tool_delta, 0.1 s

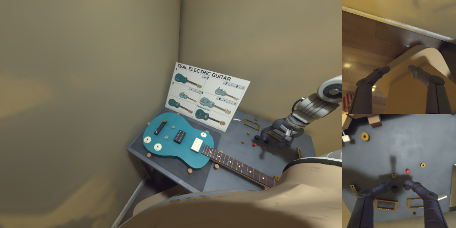R 476 502 266, -1 100 0, -72 0 69, 24, tips 0 -21 146, 0 20 146. L -322 913 -164, 0 100 0, 22 0 98, 40, tips 0 28 146, 0 -28 147. Base. Head -20 49. Camera 1343, 0 75 66, 100 0 0

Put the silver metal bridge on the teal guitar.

R474454501501499492501t500500500i500500500 L500500500500500500501t500500500i500500500 B500500500
